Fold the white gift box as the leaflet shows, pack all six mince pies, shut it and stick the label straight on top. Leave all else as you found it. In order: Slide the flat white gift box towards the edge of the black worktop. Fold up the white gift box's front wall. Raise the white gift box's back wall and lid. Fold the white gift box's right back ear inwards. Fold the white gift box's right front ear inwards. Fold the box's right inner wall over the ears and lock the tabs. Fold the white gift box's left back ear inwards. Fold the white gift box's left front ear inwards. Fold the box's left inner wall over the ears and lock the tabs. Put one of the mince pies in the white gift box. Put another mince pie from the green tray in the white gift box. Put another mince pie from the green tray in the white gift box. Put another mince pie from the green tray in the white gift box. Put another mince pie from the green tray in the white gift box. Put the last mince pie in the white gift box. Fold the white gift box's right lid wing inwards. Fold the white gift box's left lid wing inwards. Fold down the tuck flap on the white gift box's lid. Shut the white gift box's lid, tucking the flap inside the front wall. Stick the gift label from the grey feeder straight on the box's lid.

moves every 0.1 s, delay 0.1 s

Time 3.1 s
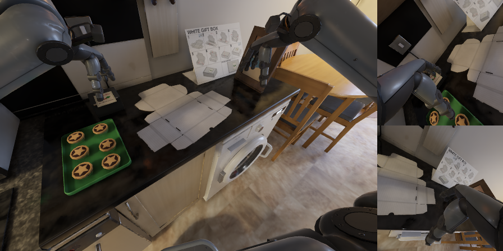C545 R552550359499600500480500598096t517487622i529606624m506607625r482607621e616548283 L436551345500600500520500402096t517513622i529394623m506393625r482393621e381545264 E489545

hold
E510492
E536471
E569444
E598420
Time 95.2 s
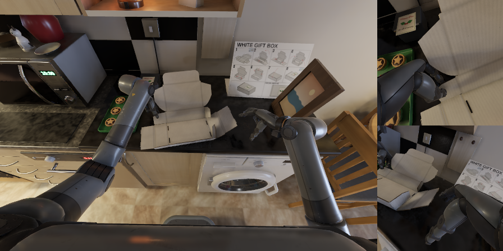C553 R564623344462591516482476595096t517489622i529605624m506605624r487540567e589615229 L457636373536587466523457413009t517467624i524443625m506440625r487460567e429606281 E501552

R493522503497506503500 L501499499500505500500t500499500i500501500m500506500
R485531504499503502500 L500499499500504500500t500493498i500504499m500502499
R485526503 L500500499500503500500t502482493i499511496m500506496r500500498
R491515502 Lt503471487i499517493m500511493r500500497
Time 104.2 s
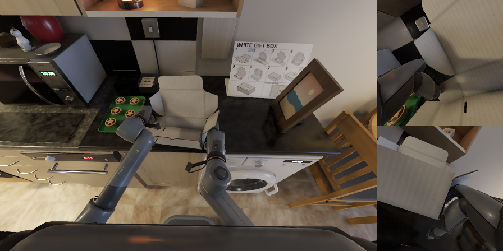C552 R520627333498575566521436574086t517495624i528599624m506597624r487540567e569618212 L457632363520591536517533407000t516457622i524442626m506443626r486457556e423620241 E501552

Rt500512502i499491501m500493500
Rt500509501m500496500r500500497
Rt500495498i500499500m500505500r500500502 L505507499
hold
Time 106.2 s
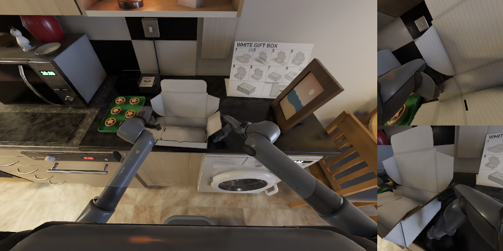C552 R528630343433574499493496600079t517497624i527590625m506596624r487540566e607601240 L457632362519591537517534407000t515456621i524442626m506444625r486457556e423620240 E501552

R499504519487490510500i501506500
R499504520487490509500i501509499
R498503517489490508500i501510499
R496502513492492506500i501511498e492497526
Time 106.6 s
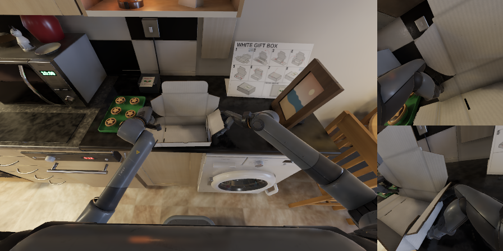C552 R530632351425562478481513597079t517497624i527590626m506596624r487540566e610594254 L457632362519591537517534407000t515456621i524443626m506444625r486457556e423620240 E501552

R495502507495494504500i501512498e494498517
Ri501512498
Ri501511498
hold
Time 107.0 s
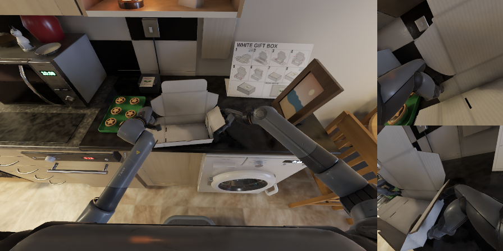C552 R531632353423557471477517596083t517497624i528597625m506596624r487540566e608593260 L457633362519591537517534407000t515456621i524443626m506444625r486457556e423620240 E501552

hold
hold
Ri500501500
R494501499i500499500
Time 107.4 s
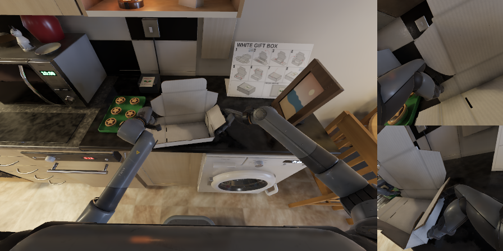C552 R531633353423557472477517596086t517497624i529602624m506596624r487540566e609593260 L457633362519591537517534407000t515456621i524443626m506444625r486457556e423620240 E501552

R498502499i500498500
R503503498i500497500
R507504498i500496501
R510504499
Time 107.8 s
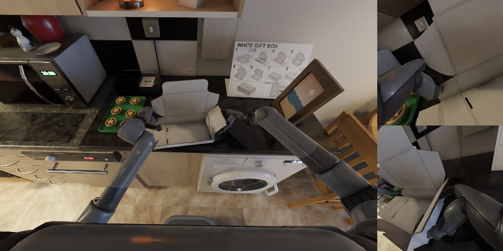C552 R532633353423557471476517596084t517497624i528600624m506596624r487540566e609593260 L458633362520591537517534407000t515457621i524444626m506444625r486457556e424620240 E501552

R514502498501497499500i500497501
R517501496504497498500
R520501494506497497500
R522501493507497496500i500499500
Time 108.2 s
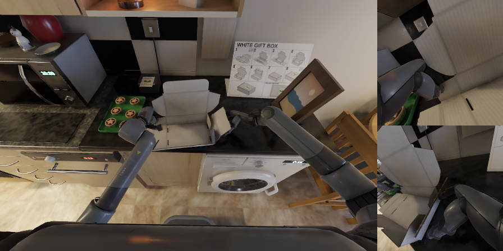C552 R539634351425559471473514595083t517497624i528597625m506596624r487540566e610592258 L459633362520591537516534407000t515457621i524444626m506444625r486457556e424620240 E501552

R522500493508497496500
R520500493508498496500t500497500i500503500m500503500
R517500492509502494500t500491498i501508499m500509500
R512500491510505492500i501508499
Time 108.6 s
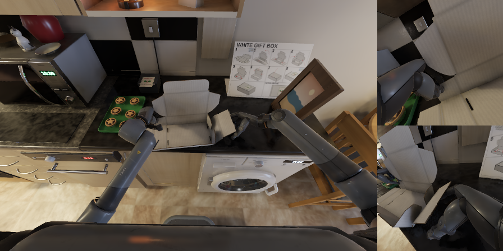C552 R548635348430567477472504596087t517495624i528598625m506598624r487540566e613590252 L459633362520591537516534407000t515457621i524444626m506444625r486457556e424620240 E501552

R508500489511507491500t500495499
R506499488512509490500t500498500m500502500
R504499488513509490500
R503499489513509490500
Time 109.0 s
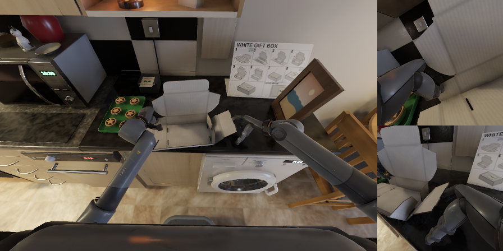C552 R552635344439579497483490598096t517488622i529605624m506606624r487540566e618586240 L459633362520591537516534407000t515457621i524444626m506444625r486457556e424620240 E501552

R503499490513510491500
R504500490512510491500
R505501492509508492500
R504501495507506494500
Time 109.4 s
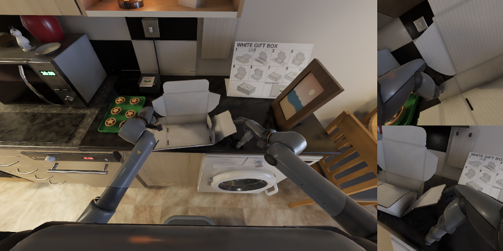C552 R554634340452585520494474596096t517488622i529605624m506606625r487540566e613593225 L459633362520591537516534407000t515457621i524444626m506444625r486457556e424620240 E501552

hold
hold
hold
hold
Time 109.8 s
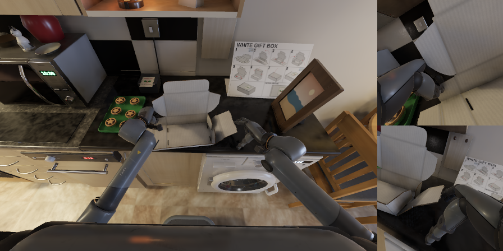C552 R555634340456586526497469595096t517488622i529605624m506606625r487540566e608598220 L459633362520591537516534407000t515457621i524444626m506444625r486457556e424620240 E501552

hold
hold
R500501501
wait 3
Re505495502
Re514485506
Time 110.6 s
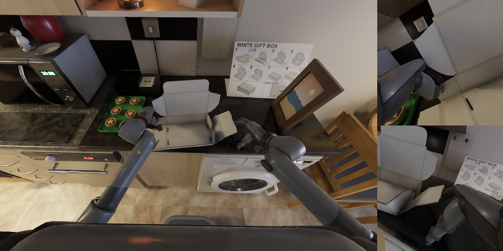C552 R555635340456586526497469595096t517488622i529605624m506606625r487540566e608598220 L459633362520591537516534407000t515457621i524444626m506444625r486457556e424620240 E501552

Re519479509
Re519478511
Re516479511
Re514480511
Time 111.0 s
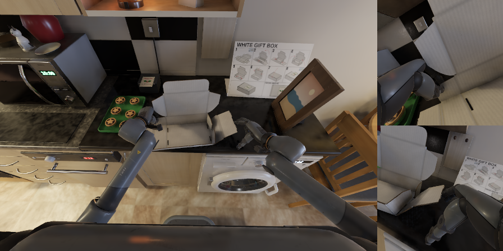C552 R555634340457586526496470595096t517488622i529605624m506606625r487540566e615590223 L459632362520591537516534407000t515457621i524444626m506444625r486457556e424620240 E501552

R494498497502502500500e503494502 Li498521491m500515492
R484495492504505499500e486518486 L500504500
R477493488506507499500e470536474 L500505500
R475492487507509498500e458542470
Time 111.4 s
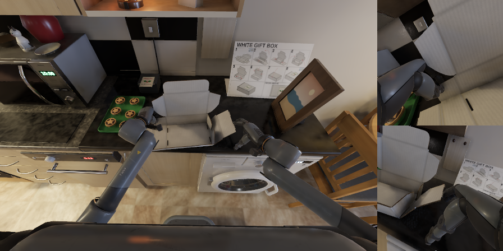C552 R551633337459585531501466594096t517488622i529605624m506606625r487540566e615589223 L459633362520591537516534407000t515457621i524444626m506444625r486457556e423620240 E501552

R476494488508512496500e447543469 L500505500
R478496491509514495500e435540468
R478497492509515495500e427533469
R478498492508516494500e423523472
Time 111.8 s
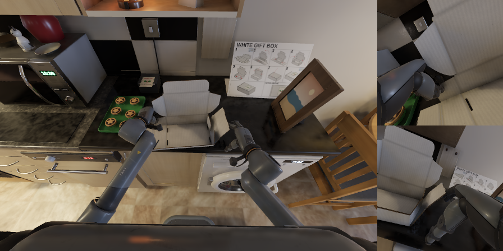C552 R541630334471582549516454587096t517488622i529605624m506606625r487540566e593608209 L459633362520591537516534407000t515457621i524444626m506444625r486457556e423620240 E501552

R479498492507517493500e432514480
R479498494506517493500e454507491
R483499496504513494500e478505501
R489499498502508496500e495503505
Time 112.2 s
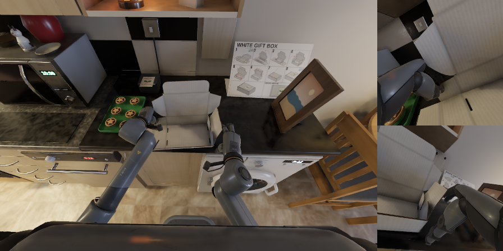C552 R533628331493579561532444576096t517488622i529605624m506606625r487540566e565615201 L459633362520591537516534407000t516457621i524444626m506444625r486457556e424620240 E501552

R495500499501504498500e501502505
hold
hold
Ri500499500
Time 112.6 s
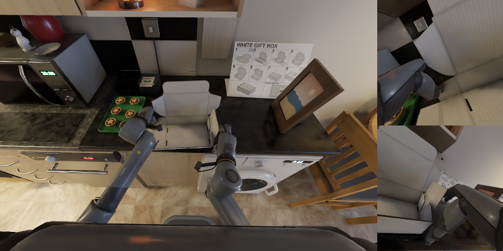C552 R531628330498578563535442574096t517488622i529605624m506606625r487540566e564615203 L459633362520591537516534407000t516457621i524444626m506444625r486457556e424620240 E501552

R500500501i500498500
Ri500498500
R499500501500501500500i500498500
R496502501497507500500i500497501e492505508
R492503501494511501500t500501501i499495502m500498500e487508516
R489501504497506499500i499494502e495507517
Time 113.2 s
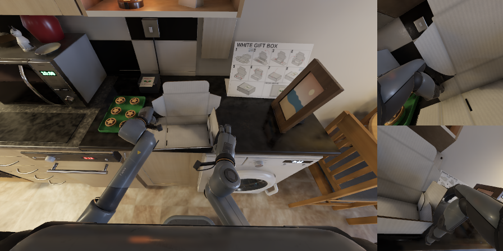C552 R530628330501579561538443573096t517488622i529601624m506606625r487540566e562616204 L459633362520591537516534407000t516457621i524444626m506444625r486457556e423620240 E501552

R490499506501499497500t500503501i499492502m500497500e508504514
R492498507504493496500t500507501i500498500m500495500e516502511
R493498508505490496500i500501499m500495500
R493499508503488496500t500504500m500495500
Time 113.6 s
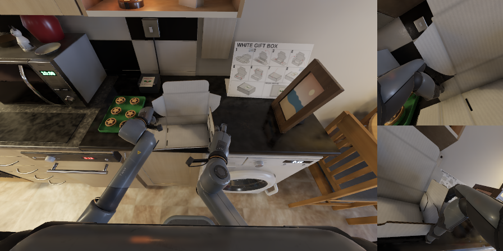C552 R527628332504579562537442572089t517492624i528594626m506602624r487540566e564618210 L459633362520591537516534407000t516457621i524443626m506444625r486457556e424620240 E501552

R493498508502487496500t500510502i500499500m500495500r500500499
R494498508502487496500t501521503i500493501m500491500r500500497
R494499507501488496500t501518503m500493501
R496499505501492498500t502510500m500496500r500500497
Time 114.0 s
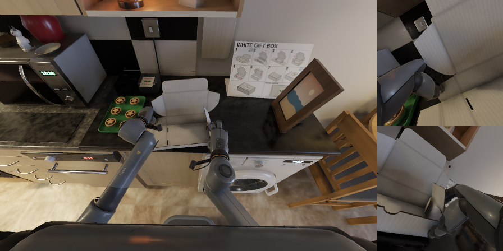C552 R524627335497576565519437575077t516501625i528595626m506595624r487540565e572618213 L459633362520591537517534407000t516457621i524443626m506444625r486457556e424620240 E501552

Rt502499499i500498500m500501500r500500497
R497499501t502497499i500499500m500503500r500500497
Rt502497500m500504500r500500497
Rt501498500i500501500r500501498
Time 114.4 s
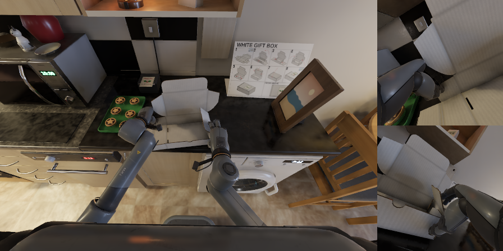C552 R523627336494576565513436576073t516503624i528593626m506592625r487540561e575618214 L459633362520591537517534407000t516457621i524443626m506444625r486457556e423620240 E501552

Rt500498500m500502500
Ri500502499m500502500r500501501
Rt500498499r500500503
Lt505473486
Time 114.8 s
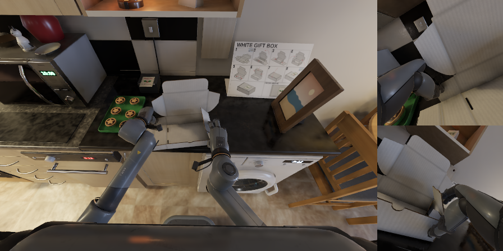C552 R522627336494575565513436575079t517499624i528594625m506595625r487541560e574618214 L459633362520591537517534407000t516457621i524443626m506444625r486457556e424620240 E501552

Rm500501500r500499503
hold
Rr500500502
R499500501500499499500
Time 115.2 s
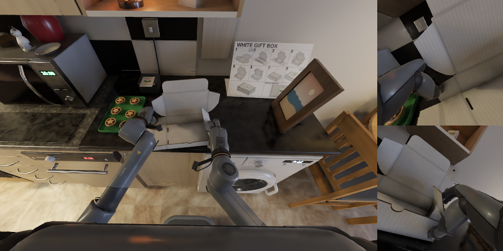C552 R522627336494575565513436575082t516498623i528596625m506597625r487540563e575618214 L459633362520591537516534407000t516457621i524443626m506444625r486457556e424620240 E501552

R498500504497494498500i500501500r500500501
R497500508494487496500i500499500m500499500r500500503
R497501511492484496500t500504501r500500502
R496501511490485496500t501509501i500495501m500497500r500500499
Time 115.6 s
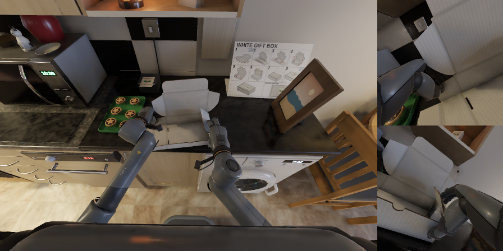C552 R522627338491578562504438579083t516497623i528596625m506597625r487540565e579617218 L459633362520591537516534407000t516457621i524443626m506444625r486457556e424620240 E501552

R495502508489488496500
R493503504488491496500r500500497
R493504503486494496500t501507501i500496500m500498500
R494505503485496495500
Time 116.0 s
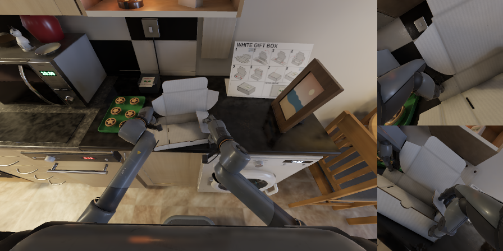C552 R520628340485587547486451586076t516502624i528593625m506594625r487540564e590614231 L459633362520591537516534407000t516457621i524443626m506444625r486457556e423620240 E501552

R497503503485495494500t501507500i500496500m500498500
R499501503485492494500t501507500i500496500m500497500e514487535
R501500503486489493500t501508500i500496500m500496500r500500499
R503498503487486493500t500509500i500496500m500493500
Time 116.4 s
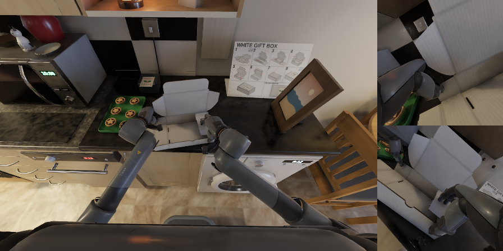C552 R519629341490596527474471592069t517506624i527589625m506594624r487541563e595611245 L459633362520591537516534407000t516457621i524443626m506444625r486457556e424620240 E501552

R504497504487486493500t500511499i500496500m500493500r500501498
R504496505487486493500t500511499i500495500m500492500r500501498
R503497505488486493500t500512499i500493500m500491500
R503497505490485494500t500511499i499493500m500490500r500500499
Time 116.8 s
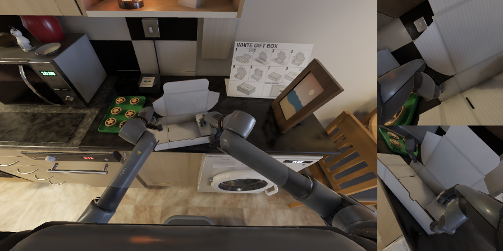C552 R520628341496600509453491588056t518514624i527584625m506589624r487541561e600603258 L459633362520591537516534407000t516457621i524443626m506444625r486457556e424620240 E501552

R503499505494484496500t499504500i500496500
R503500506498483497500r500500499
R503501506501482498500t499504499i500495499m500495500r500501498
R502501506502481499500t499503499i500497499m500497500r500501498 Li498520492m500514493
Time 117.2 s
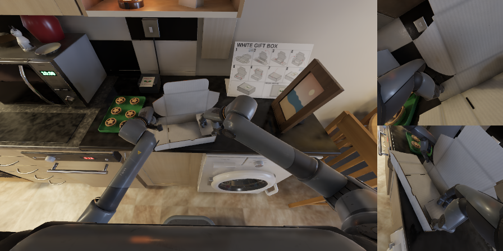C552 R522627343503600500433502574043t518520624i526578625m506580624r487541560e603596267 L459633362520591537516534407000t515457621i524443626m506444625r486457556e424620240 E501552

R502501506503481499500t499501500i500499500m500499501
R501501506504482499500t499499500m500501500
R502502507504482500500t499498500m500501500r500499502
R502502506504482502500t499496500i500502500m500502500r500499505
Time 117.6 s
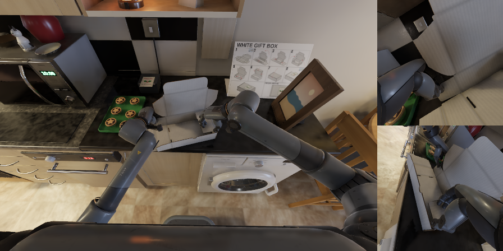C552 R523627345504600506415500553040t518520623i526576624m506578624r487542558e606591269 L459633362520591537516534407000t515456621i524443626m506444625r486457556e424620240 E501552

R502503506504483504500t499494500i500503500r500498507
R503505506504484507500i500503500r500499506
R503507506505485510500t498496500i500503500
R503510506505485511500t497497500i500502500
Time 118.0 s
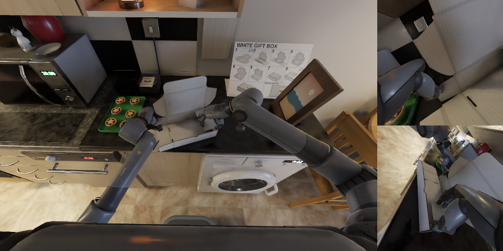C552 R523626348496599513405492529047t519515623i526579625m506579624r487540565e608588270 L459633362520591537516534407000t515456621i524443626m506444625r486457556e424620240 E501552

R504513507504485511500t496498501r500500501
R504516509504485512500t493498501
R501518510504485512500t493498501
R500521510504485511500t492497501 L501505505
